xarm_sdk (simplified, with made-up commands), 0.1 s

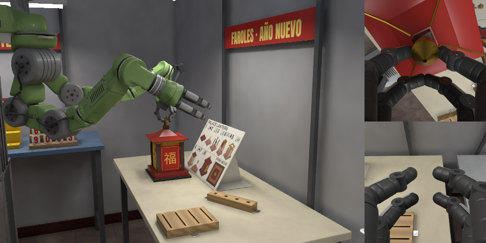R 547 -448 435, 87 0 -50, 0 -100 0, 18, tips 18 -17 147, 18 17 146, -18 17 146, -18 -17 147. L 646 256 294, 0 1 -100, 86 -51 0, 25, tips 19 20 145, 18 -21 145, -18 -5 140, -18 5 140. Base. Camera 136 -1402 576, 34 93 -17, 94 -34 -2
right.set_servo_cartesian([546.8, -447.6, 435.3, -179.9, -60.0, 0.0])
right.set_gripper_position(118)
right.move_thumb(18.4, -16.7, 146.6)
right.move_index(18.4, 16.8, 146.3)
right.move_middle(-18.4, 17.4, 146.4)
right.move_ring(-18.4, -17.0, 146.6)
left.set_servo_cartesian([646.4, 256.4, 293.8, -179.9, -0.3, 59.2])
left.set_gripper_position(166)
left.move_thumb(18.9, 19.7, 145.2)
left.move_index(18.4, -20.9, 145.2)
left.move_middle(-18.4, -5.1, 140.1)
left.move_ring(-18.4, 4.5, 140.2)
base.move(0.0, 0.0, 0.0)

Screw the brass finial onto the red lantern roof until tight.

right.set_servo_cartesian([547.1, -447.5, 435.3, -180.1, -60.0, 0.1])
right.set_gripper_position(119)
right.move_thumb(18.4, -16.8, 146.6)
right.move_index(18.4, 16.9, 146.3)
right.move_middle(-18.4, 16.9, 146.3)
right.move_ring(-18.4, -16.7, 146.5)
left.set_servo_cartesian([647.2, 256.7, 293.9, -179.9, -0.3, 58.3])
left.set_gripper_position(69)
left.move_thumb(18.7, -12.4, 128.4)
left.move_index(18.4, 22.4, 120.1)
left.move_middle(-18.4, 20.6, 123.4)
left.move_ring(-18.4, -21.2, 123.4)
base.move(0.0, 0.1, 0.0)
